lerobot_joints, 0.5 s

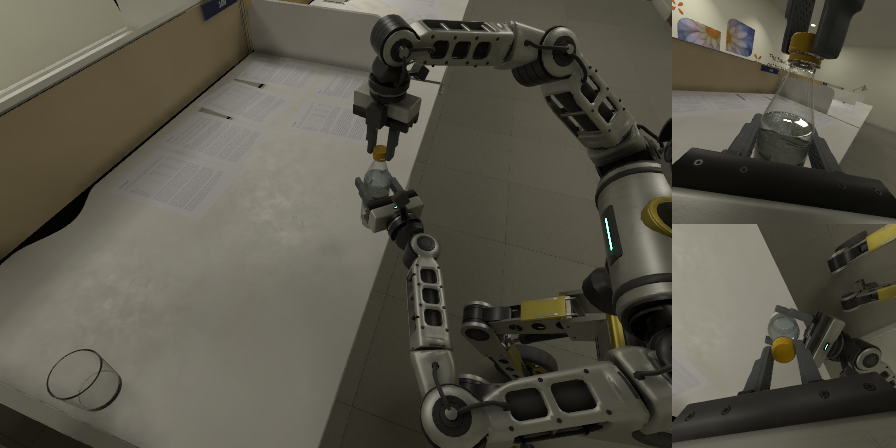R joints 130 0 -128 45 -38 97 139, 528 -59 1003, 0 -1 -100, -97 26 0, 30. L joints 70 30 -83 105 157 26 95, 539 -75 907, 67 -74 6, -74 -67 1, 57. Torso joints 229. Camera 420 523 1442, 21 -63 -75, -94 -34 1
{"right_j1.pos": 129.7, "right_j2.pos": 0.0, "right_j3.pos": -127.9, "right_j4.pos": 45.2, "right_j5.pos": -38.3, "right_j6.pos": 97.2, "right_j7.pos": 139.2, "right_grip.pos": 28, "left_j1.pos": 70.2, "left_j2.pos": 29.5, "left_j3.pos": -83.1, "left_j4.pos": 105.0, "left_j5.pos": 157.4, "left_j6.pos": 26.3, "left_j7.pos": 94.6, "left_grip.pos": 52, "t1.pos": 228.5}

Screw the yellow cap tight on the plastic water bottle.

{"right_j1.pos": 129.7, "right_j2.pos": 0.0, "right_j3.pos": -128.3, "right_j4.pos": 45.4, "right_j5.pos": -37.9, "right_j6.pos": 97.0, "right_j7.pos": 141.9, "right_grip.pos": 17, "left_j1.pos": 69.9, "left_j2.pos": 29.2, "left_j3.pos": -83.0, "left_j4.pos": 105.3, "left_j5.pos": 157.1, "left_j6.pos": 28.0, "left_j7.pos": 94.3, "left_grip.pos": 47, "t1.pos": 228.7}
